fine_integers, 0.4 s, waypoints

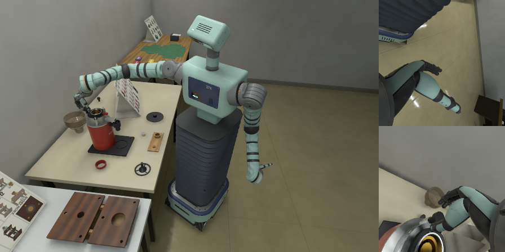R 467 -540 991, 0 0 -100, 10 -99 0, 45, tips 7 6 104, 18 64 105, 3 64 105. L -131 396 652, -89 45 6, 30 49 82, 81, tips 13 10 103, 18 -89 104, 3 -90 105. Base. Camera 894 465 1633, -65 -44 -62, -59 81 5
46691,-54026,99141,-31356,-1605,42,4509,673,602,10398,1784,6377,10532,298,6364,10532,-13092,39640,65203,3955,-15671,-11235,8060,1270,1034,10331,1782,-8904,10426,347,-8954,10525,0,0,0

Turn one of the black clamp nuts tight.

46877,-56018,99108,-31339,-1731,1,3456,1700,1738,10460,1787,6358,10530,304,6303,10532,-13004,39630,65247,3882,-15696,-11215,8060,1268,1034,10331,1783,-8904,10426,347,-8953,10525,19,-11,-1
